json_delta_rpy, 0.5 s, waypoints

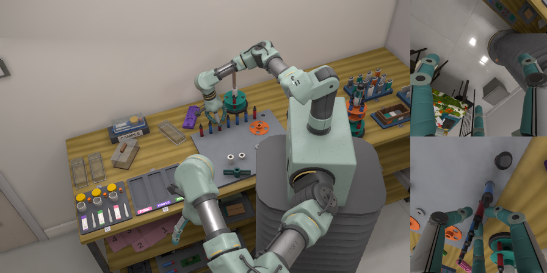R 386 -496 72, -21 6 -98, 25 -96 -11, 26, tips 0 -21 147, 18 11 146, -18 10 146. L 337 302 464, 0 0 -100, 0 -100 0, 142, tips 0 82 147, 71 -41 147, -71 -41 147. Base. Camera 193 857 1429, 13 -67 -73, -99 -11 -8

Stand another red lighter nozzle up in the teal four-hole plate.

{"right": {"position": {"x": 0.2, "y": 0.1, "z": 0.3}, "rotation": {"roll": 0.1, "pitch": -0.5, "yaw": 0.0}, "grip": 0.09, "thumb": {"thumb_x": 0.0, "thumb_y": 6.7, "thumb_z": 0.1}, "index": {"index_x": -4.5, "index_y": -2.7, "index_z": 0.1}, "middle": {"middle_x": 5.8, "middle_y": -3.5, "middle_z": -0.4}}, "left": {"position": {"x": 0.4, "y": -0.2, "z": -0.1}}}
